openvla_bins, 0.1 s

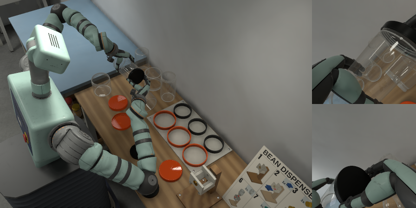R -90 -115 1359, -53 -66 53, 83 -28 48, 76, tips 23 -4 105, 15 87 105, 1 82 106. L -149 -176 1426, 1 72 70, -83 39 -39, 70, tips 14 4 104, 16 -81 105, 2 -78 107. Base. Camera 1173, 0 -67 -74

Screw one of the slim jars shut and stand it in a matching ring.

128 128 128 128 128 128 193 127 128 128 128 128 128 129 128 128 128 128 128 128 128 128 176 128 128 128 128 128 128 128 128 128 128 128 128
